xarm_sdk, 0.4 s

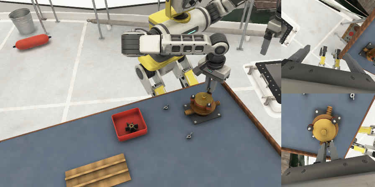R 416 -158 948, 0 0 -100, -98 -20 0, 13. L 459 132 1041, 0 0 -100, 0 -100 0, 110. Base. Camera 857 -721 1642, -61 34 -72, 55 83 -8
right.set_servo_cartesian([415.9, -158.0, 947.5, 179.8, -0.1, -78.7])
right.set_gripper_position(99)
left.set_servo_cartesian([458.9, 131.5, 1041.1, 180.0, 0.0, 0.0])
left.set_gripper_position(850)
base.move(0.0, 0.0, 0.0)

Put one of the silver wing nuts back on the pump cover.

right.set_servo_cartesian([415.7, -158.2, 942.0, 179.9, -0.1, -103.3])
right.set_gripper_position(0)
base.move(-0.1, 0.0, 0.0)
